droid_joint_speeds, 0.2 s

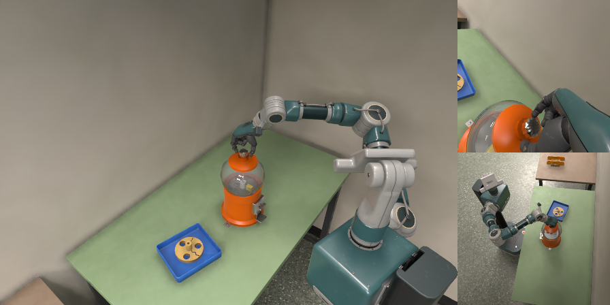R joints 121 37 -102 94 96 -64 31, 585 -44 1172, 0 -2 -100, 88 48 -1, 26, tips 15 18 124, 15 75 125, 7 44 74, -10 40 65, -21 38 58. Torso joints 687. Base. Camera -162 555 1910, 64 -46 -61, -59 -81 -1

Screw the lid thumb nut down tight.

[-0.73, 0.02, 0.88, -0.60, 0.82, -0.37, -2.49, 0.73, 0.000, 0.000, 0.000, 0.000, 0.000, 0.000, 0.000, 0.000, 0.000, 0.000, 0.000, 0.000, 0.000, 0.000, 0.000, 0.001, 0.000, 0.000, 0.00]
